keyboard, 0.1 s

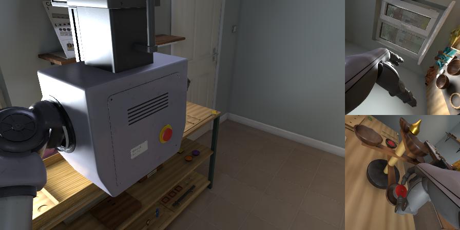R -258 719 1223, 3 100 2, 92 -4 39, 19, tips 16 22 109, 23 68 110, 5 45 65, -12 42 57, -28 40 52. L -588 542 454, -79 61 -5, 52 62 -59, 96, tips 15 12 123, 26 -105 124, 5 -106 125, -16 -106 122, -40 -102 103. Base. Camera 851, 1 44 90, 100 -1 0

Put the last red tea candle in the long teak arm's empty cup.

R> a1 f7 x15
